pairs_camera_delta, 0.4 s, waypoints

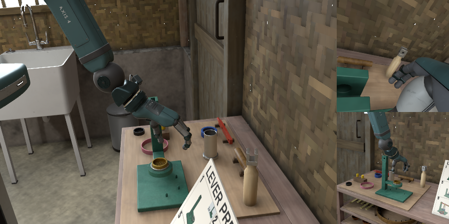R 12 77 847, 25 78 57, 86 9 -49, 61, tips 15 9 125, 23 85 126, 6 86 125. Base. Camera 584, -7 -91 -42

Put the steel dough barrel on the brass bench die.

position x=+37 y=-23 z=+18 rotation rx=-10.5 ry=-12.9 rz=-4.0 grip=-7 thumb thumb_x=+0 thumb_y=+5 thumb_z=+0 index index_x=+0 index_y=-2 index_z=+0 middle middle_x=+0 middle_y=-5 middle_z=+0 | base forward=+0 left=+0 turn_left=+0.0
